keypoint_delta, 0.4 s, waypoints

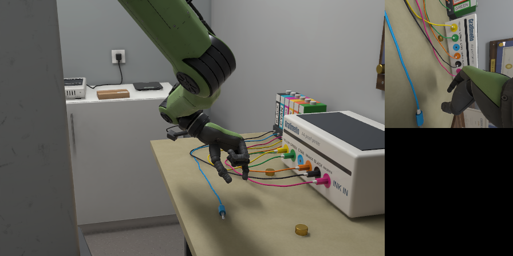R 102 387 915, 27 72 -64, 91 3 41, 16, tips 15 25 124, 15 69 125, 6 43 73, -10 40 66. Base. Camera 461, 0 28 96, 100 1 0

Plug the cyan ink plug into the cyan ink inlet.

R474503494463505501477501485t500500500i500500500m500500500r500500499 B500500500
